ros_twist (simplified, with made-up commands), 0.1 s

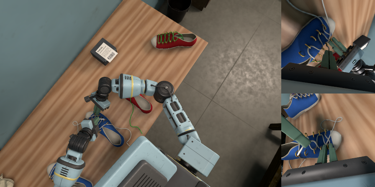R 605 -113 60, -8 69 -72, 97 -10 -21, 8. L 566 -88 109, 18 -57 -80, 61 -58 55, 1. Base. Camera 350 -181 1175, 10 -16 -98, -80 -60 1

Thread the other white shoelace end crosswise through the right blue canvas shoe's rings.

right_twist: {linear: {x: 0.000, y: 0.000, z: 0.000}, angular: {x: 0.00, y: 0.00, z: 0.00}}
right_gripper: {position: 0.000}
left_twist: {linear: {x: 0.000, y: 0.000, z: 0.000}, angular: {x: 0.00, y: 0.00, z: 0.00}}
left_gripper: {position: 0.000}
cmd_vel: {linear: {x: 0.000, y: 0.000}, angular: {z: 0.00}}
